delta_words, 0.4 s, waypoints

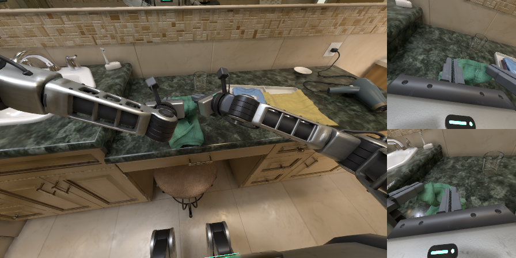R 8 292 424, -57 35 75, 80 -1 61, 3. L -95 293 404, -11 35 93, 99 0 12, 4. Base. Head -6 48. Camera 434, 0 74 67, 100 0 0

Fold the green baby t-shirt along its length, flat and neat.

R right 9 down 21 near 38 tipaway 2 ccw 2 tipleft 2 close 3 L right 8 down 22 near 38 tipaway 3 open 1 B500500500 E500499
